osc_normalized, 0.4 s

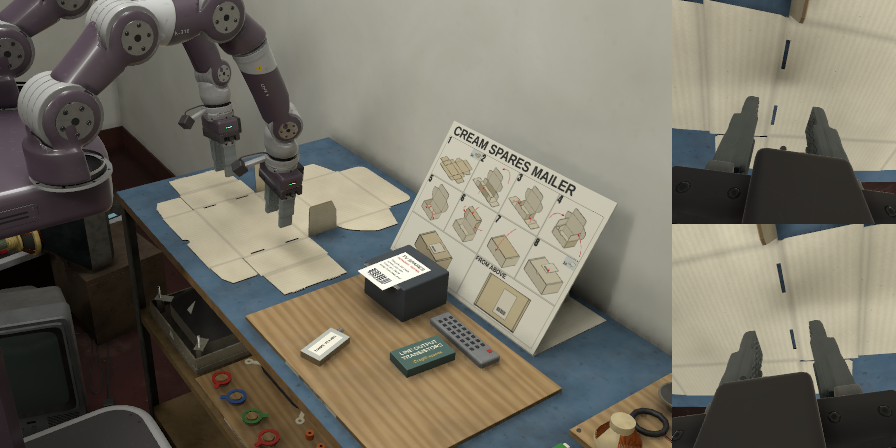R 484 -112 845, 1 15 -99, 0 -99 -15, 45. L 485 138 846, 0 -15 -99, 1 -99 15, 45. Base. Camera -222 -1404 1673, 48 72 -50, 84 -55 1

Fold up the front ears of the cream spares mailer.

[-0.504, -0.249, -0.206, -0.088, 0.001, -0.003, 0.04, -0.503, 0.239, -0.210, 0.078, -0.005, 0.002, 0.04, 0.000, 0.000, 0.000]
